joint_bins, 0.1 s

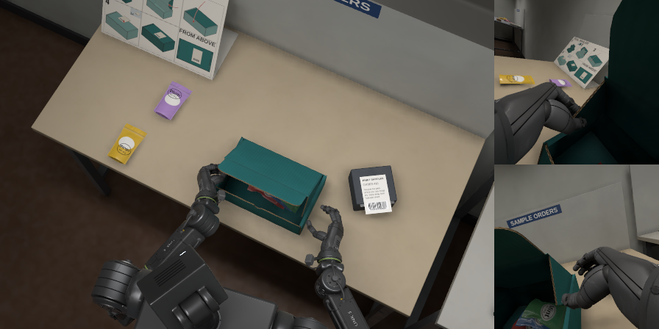R joints -15 45 -28 122 -45 -27 139, 443 -161 164, 56 69 -46, 83 -50 25, 44, tips 12 11 104, 18 68 105, 3 68 105, -11 68 102, -23 70 92. L joints -6 11 -24 111 -40 -50 122, 514 134 134, 75 -43 -50, -50 -87 0, 0, tips 13 -29 105, 18 -42 105, 4 -41 106, -10 -38 102, -23 -39 92. Torso joints 829. Base. Camera -64 -164 1927, 32 12 -94, 30 -95 -3

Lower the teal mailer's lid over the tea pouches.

130 125 135 121 121 149 129 141 128 128 128 128 128 128 128 128 128 128 128 128 128 128 128 128 128 128 128 128 128 128 1 128 128 128 128 128 128 128 128 128 128 128 128 128 128 128 128 128 128 128
